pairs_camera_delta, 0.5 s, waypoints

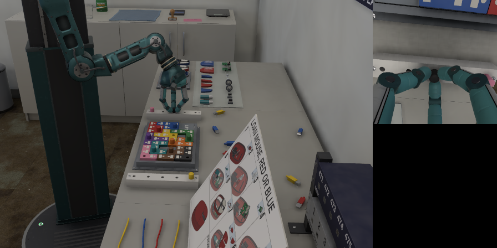R -46 -61 1475, 0 88 47, -89 -22 40, 12, tips 0 -15 153, 12 7 153, -12 7 153. Base. Camera 687, 0 -88 -47

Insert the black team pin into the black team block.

position x=+0 y=-15 z=-8 grip=-12 thumb thumb_x=+0 thumb_y=+11 thumb_z=-6 index index_x=-16 index_y=-9 index_z=-10 middle middle_x=+16 middle_y=-9 middle_z=-10 | base forward=+0 left=+0 turn_left=+0.0
